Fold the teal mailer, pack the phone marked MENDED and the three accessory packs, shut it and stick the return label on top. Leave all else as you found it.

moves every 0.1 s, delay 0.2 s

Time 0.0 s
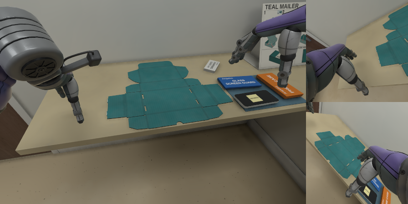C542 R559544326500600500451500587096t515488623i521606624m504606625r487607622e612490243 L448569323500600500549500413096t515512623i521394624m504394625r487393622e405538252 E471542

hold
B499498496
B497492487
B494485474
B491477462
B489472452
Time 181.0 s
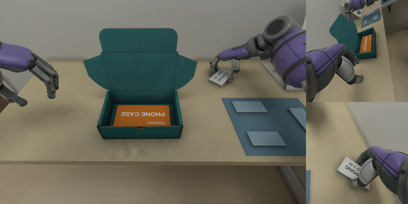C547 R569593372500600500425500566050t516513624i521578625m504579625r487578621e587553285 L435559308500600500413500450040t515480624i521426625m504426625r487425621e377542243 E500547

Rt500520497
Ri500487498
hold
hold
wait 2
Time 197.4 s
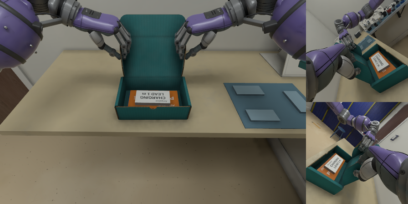C547 R524558350469595511405469497000t515542622i521555624m504554624r489560620e592540285 L476558349531594511405531503000t515457621i519444624m504445623r488441620e411548286 E500547

R498508483518500500500e526509477 L501507483519500500500
R498509483518500500500t506524488 L502509483519500500500
R499511485518499500500 L502511485518501500500
R499513486518499500500 L502513486518501500500
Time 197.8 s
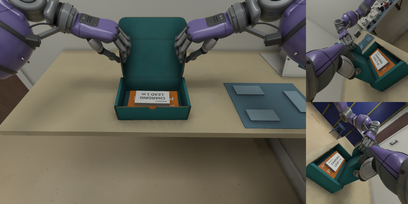C547 R523560346470591530405471492000t515542622i521555624m504554624r489560620e601543277 L475560345531590530405529509000t515457621i518444624m504445623r488441620e403554278 E500547

R499516487518499500500 L501515487517501501500t506478489i501516493r498496502e483511476
R498518488518499500500 L501517488517501501500e483511475
R498520489517499499500 L501519489518501501500e486512475
R498521491517499499500t507524488i499485493r498504502 L502521491518501501500e488513475
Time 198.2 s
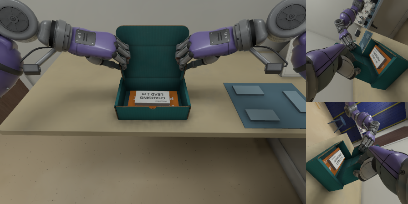C547 R523562341469581550405473485000t515543622i521555624m504554624r489560620e607546270 L476562341531581550405527515000t515456621i518444624m504445623r488441620e397558271 E500547

R499522492517500499500 L501521493517501501500t507478489i503517492r499496502
R499523493517500499500 L501522494517501501500
R498523494517499499500 L501522494517500501500
R498522495517499499500 L502522495517500501500t508477488i498515493
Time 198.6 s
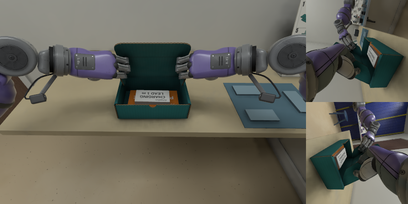C547 R523568337469563571405479478000t515543622i519555624m504554624r488561620e614550258 L475568336531563571405521523000t515457621i521444624m504445623r488440620e390563258 E500547

R498521495516500499500 L502521495517500501500
R499519496514500499500 L502519496514500501500
R499508500503500499500 L502508500502500501500
R499498504491500499500 L502497503491501501500
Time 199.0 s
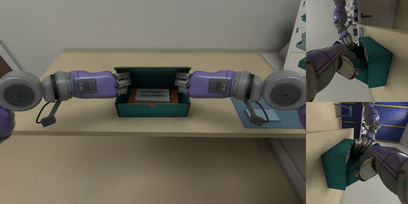C547 R523574334469544585405485473000t514543622i519555624m504554624r488560621e616553252 L475574334531543585405515527000t515457621i523445624m504445623r488439621e388567249 E500547

R498496504490499499500e498493510 L501495504490501501500
Rt509525487i501484492m500495497r498504502e498496506 Lt509476488i497516493
R499503501498500500500 L502503501498500500500
L502503501
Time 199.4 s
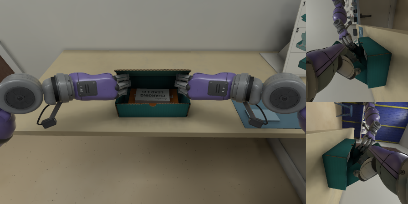C547 R523573335469547583405484473000t514543622i519555624m504554624r488560621e616552253 L475573334531548582405516527000t515457621i522444624m504445623r488439621e388566251 E500547

Rt509525487i497485493 Lt510477488i501517492r499496502
hold
Rt510522489i496487494m500496498
R498503500498499499500t510516493i497490496m500498499
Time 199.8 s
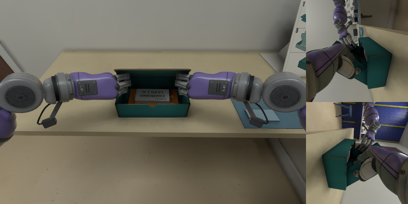C547 R524573335469548582405484474000t514542622i524555624m504554623r488561621e616552254 L476573334531548582405516526000t515456621i518444624m504445623r488439621e388566251 E500547

R499503498t507511496i498493497m500499499r499503501 Li501518491r499498502
R500503497t502504499i500497499m500499500r500501500
R501502496498500499500t498500500i501500500m501500500
R501501495t499499500i502501500m500501500r500501500 Lr498499501
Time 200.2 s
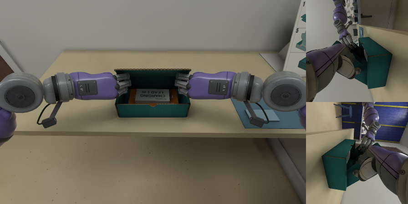C547 R524573334469549582405484474000t516542622i521555624m504555623r488561621e616551253 L476573334531548582405516526000t516456621i519444624m504445623r488439622e388566251 E500547

R502499493498499500500t500501499i501500500
R503493486500498501500t501501499i501501500r500501500
R503487480501498501500t501500499i501503500m500503500r500503500
R505486481501497501500t501492500i500509500m500508500r500508500
